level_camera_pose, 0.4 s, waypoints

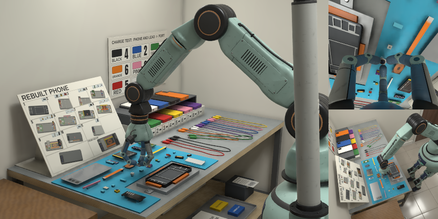R -77 579 1412, 0 100 -3, -71 2 70, 15, tips 0 -15 133, 14 8 133, -14 7 133. Base. Camera 614, 0 26 96, 100 -1 0
R481645603500600497429502570015t500500500i500500500m500500500 B500500500

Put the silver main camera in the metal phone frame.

R494644586502599484421512560000t500502499i497498498m503498498
